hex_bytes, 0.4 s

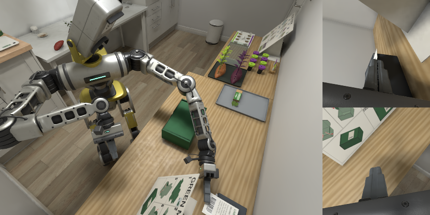R -181 618 291, 23 76 -60, -94 0 -35, 0. L 180 696 153, -12 23 -97, 2 97 23, 0. Base. Camera 1552, 1 75 66, 100 -1 0

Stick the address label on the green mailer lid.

800800800800800800FFF89766174E7ED7FE80AFEF800800800
